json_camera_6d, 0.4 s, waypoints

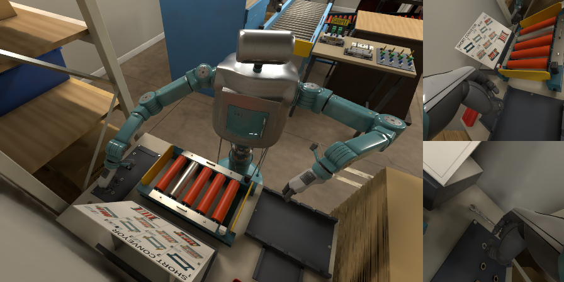R -475 229 966, -8 63 77, -56 61 -56, 2, tips 18 34 107, 18 60 108, 7 44 74. L 296 197 751, -2 65 76, 89 -33 31, 20, tips 15 -29 125, 21 -64 125, 4 -64 125. Base. Camera 941, 1 -65 -76
{"right": {"position": [-0.475, 0.229, 0.966], "rotation": [0.828, 0.471, -0.304, -0.556, 0.614, -0.561], "gripper": 0.002, "thumb": [0.018, 0.034, 0.107], "index": [0.018, 0.060, 0.108], "middle": [0.007, 0.044, 0.074]}, "left": {"position": [0.296, 0.197, 0.751], "rotation": [-0.453, -0.682, 0.574, 0.891, -0.332, 0.309], "gripper": 0.020, "thumb": [0.015, -0.029, 0.125], "index": [0.021, -0.064, 0.125], "middle": [0.004, -0.064, 0.125]}, "base": [0.000, 0.000, 0.000]}

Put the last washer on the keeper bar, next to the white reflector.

{"right": {"position": [-0.494, 0.236, 0.986], "rotation": [0.825, 0.459, -0.330, -0.563, 0.614, -0.553], "gripper": 0.010, "thumb": [0.018, 0.029, 0.107], "index": [0.017, 0.065, 0.108], "middle": [0.007, 0.044, 0.074]}, "left": {"position": [0.296, 0.197, 0.751], "rotation": [-0.453, -0.682, 0.574, 0.891, -0.332, 0.309], "gripper": 0.020, "thumb": [0.015, -0.029, 0.124], "index": [0.021, -0.064, 0.125], "middle": [0.004, -0.064, 0.125]}, "base": [0.000, 0.000, 0.000]}
